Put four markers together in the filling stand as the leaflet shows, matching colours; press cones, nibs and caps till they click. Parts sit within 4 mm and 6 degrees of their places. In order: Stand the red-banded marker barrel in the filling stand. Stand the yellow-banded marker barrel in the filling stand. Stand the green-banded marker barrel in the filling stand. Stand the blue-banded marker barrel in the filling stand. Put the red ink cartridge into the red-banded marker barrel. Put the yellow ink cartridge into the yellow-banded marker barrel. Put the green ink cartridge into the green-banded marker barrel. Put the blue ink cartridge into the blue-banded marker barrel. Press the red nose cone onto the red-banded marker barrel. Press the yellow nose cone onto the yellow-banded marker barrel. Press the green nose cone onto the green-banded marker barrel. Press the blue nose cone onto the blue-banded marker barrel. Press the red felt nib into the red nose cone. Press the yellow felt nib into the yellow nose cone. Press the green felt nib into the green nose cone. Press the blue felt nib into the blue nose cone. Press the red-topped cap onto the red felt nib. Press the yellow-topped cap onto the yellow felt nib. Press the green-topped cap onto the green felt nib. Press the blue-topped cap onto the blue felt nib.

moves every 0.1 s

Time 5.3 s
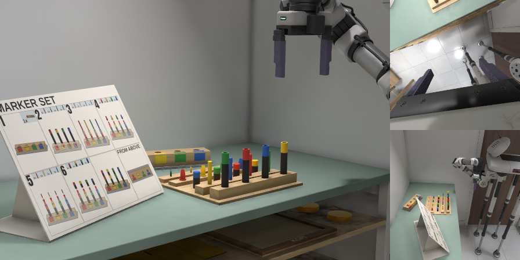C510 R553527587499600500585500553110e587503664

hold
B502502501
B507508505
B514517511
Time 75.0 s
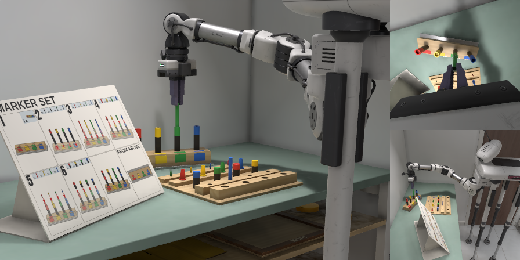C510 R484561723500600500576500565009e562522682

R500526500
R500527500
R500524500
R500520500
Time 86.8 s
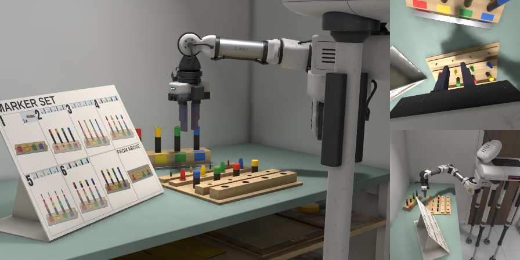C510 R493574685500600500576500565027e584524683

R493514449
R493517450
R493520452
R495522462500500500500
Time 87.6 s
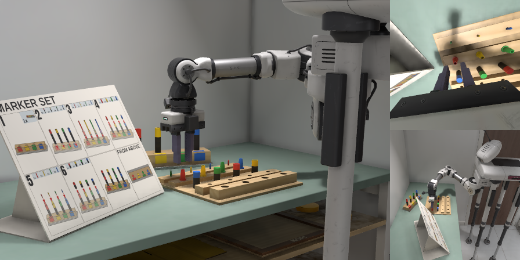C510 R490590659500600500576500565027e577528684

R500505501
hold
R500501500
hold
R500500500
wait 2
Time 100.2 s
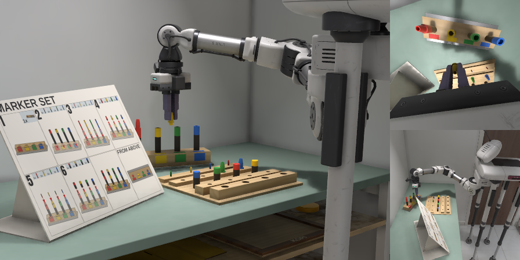C510 R479567706500600499576501565012e565525683

R474491537
R480501528
R488511518
R495515509
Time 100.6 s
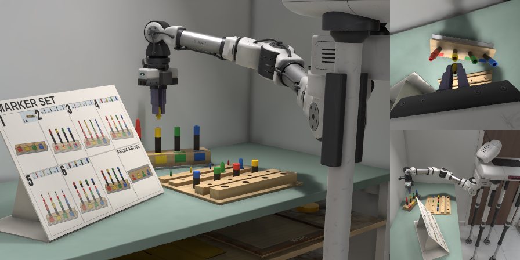C510 R471566718500600500576500565012e551526680

R499513503500500500500
R500509500
R500506500
hold
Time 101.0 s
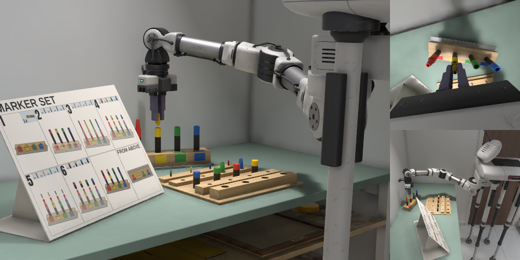C510 R470570719500600500576500565012e551528681

hold
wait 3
R500501499
R500502499
R500504500
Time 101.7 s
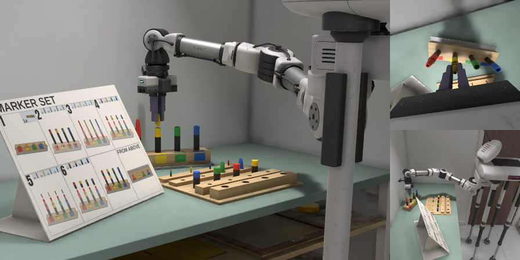C510 R470571718500600500576500565012e551528681

R500505500
R500506500
R500506500
R500506500
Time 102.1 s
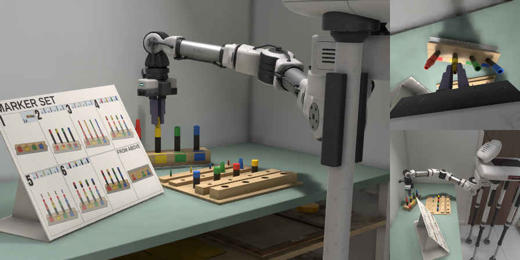C510 R470573718500600500576500565012e551529681

R500506500
R500507500
R500509500
R500512500
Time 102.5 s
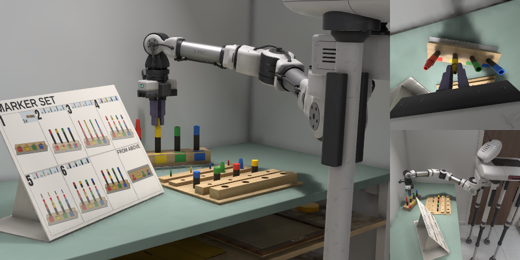C510 R470574718500600500576500565012e552530682

R500514501
R500516501
R500518501
R499502501
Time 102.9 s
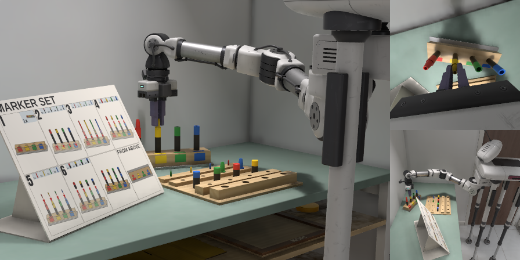C510 R470574718499600501576500565012e552530682

hold
R499502501500500500500
hold
hold
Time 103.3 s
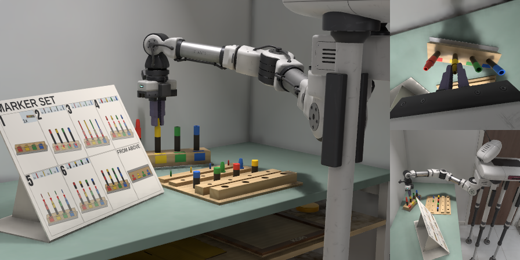C510 R470574718500600500576500565012e552530682

R500502500
R500502500500500500515
hold
R500501500
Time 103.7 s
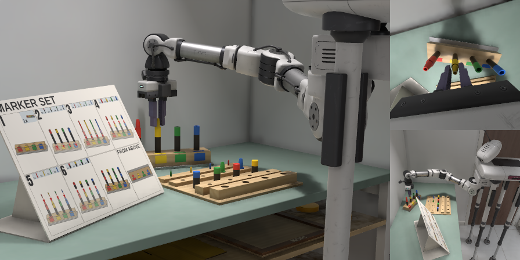C510 R470575718500600500576500565026e552530682

hold
hold
hold
hold
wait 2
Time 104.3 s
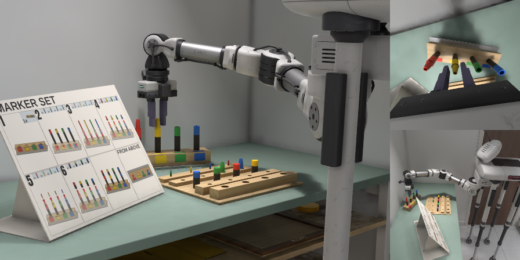C510 R470574718500600500576500565027e552530682

R500490500
R501480500
R504476497
R508479494
